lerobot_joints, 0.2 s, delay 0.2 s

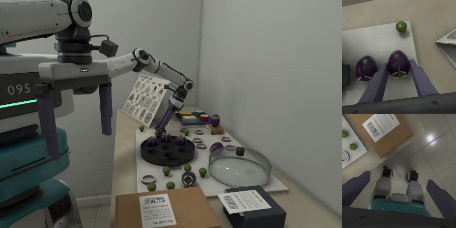R joints 109 5 -75 102 -68 102 -78, 302 41 257, 0 0 -100, 0 -100 0, 128. L joints 9 104 -64 50 130 -90 -20, 67 714 49, -38 -32 -87, -64 77 0, 48. Torso joints 377. Base. Camera 707 -259 455, -49 82 -28, 85 52 2
{"right_j1.pos": 108.7, "right_j2.pos": 5.0, "right_j3.pos": -74.6, "right_j4.pos": 101.7, "right_j5.pos": -67.9, "right_j6.pos": 102.0, "right_j7.pos": -78.4, "right_grip.pos": 100, "left_j1.pos": 9.3, "left_j2.pos": 103.8, "left_j3.pos": -64.4, "left_j4.pos": 50.2, "left_j5.pos": 129.9, "left_j6.pos": -90.3, "left_j7.pos": -19.7, "left_grip.pos": 37, "t1.pos": 377.3, "forward.pos": 0.0, "left.pos": 0.0, "turn_left.pos": 0.0}

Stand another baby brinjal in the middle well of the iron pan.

{"right_j1.pos": 108.7, "right_j2.pos": 4.9, "right_j3.pos": -74.6, "right_j4.pos": 101.6, "right_j5.pos": -67.8, "right_j6.pos": 102.0, "right_j7.pos": -78.4, "right_grip.pos": 100, "left_j1.pos": 17.8, "left_j2.pos": 115.1, "left_j3.pos": -68.3, "left_j4.pos": 58.8, "left_j5.pos": 136.6, "left_j6.pos": -92.9, "left_j7.pos": -34.8, "left_grip.pos": 35, "t1.pos": 377.1, "forward.pos": 0.0, "left.pos": 0.0, "turn_left.pos": 0.0}
